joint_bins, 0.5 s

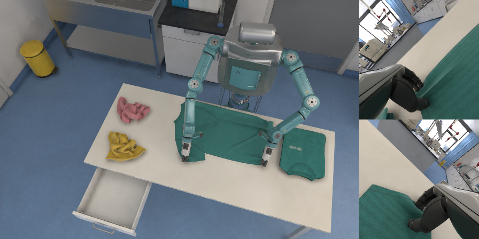R joints 73 15 -86 27 67 -34 23, 694 -247 836, 0 0 -100, 100 0 0, 35, tips 15 20 125, 21 70 126, 4 70 126. L joints 71 42 -94 82 38 -46 65, 580 245 836, 0 0 -100, -100 1 0, 29, tips 15 -24 125, 21 -68 125, 4 -67 125. Torso joints 347. Base. Camera 1487 5 2678, -49 -18 -85, -29 96 -3

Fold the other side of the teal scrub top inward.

128 138 123 148 118 126 146 43 128 133 128 128 122 128 128 122 128 127 130 128 131 126 127 130 30 128 122 128 128 135 129 128 134 129 128 128 128 128
